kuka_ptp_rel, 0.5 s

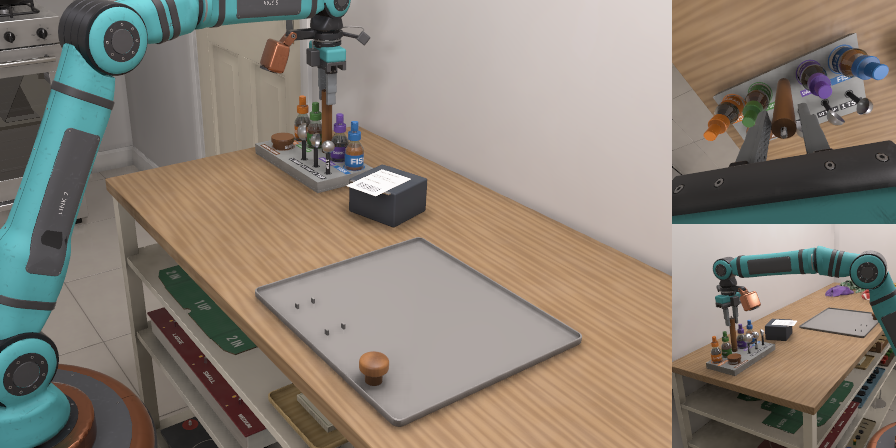R joints -29 22 72 0 85 -157, 783 392 164, 0 0 -100, 9 -100 0, 33. Base. Camera 275 -1255 680, 28 86 -44, 95 -30 0

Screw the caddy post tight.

PTP_REL {A1 0.02, A2 -0.07, A3 0.10, A4 0.03, A5 -0.08, A6 24.65}
GRIP(22.1)
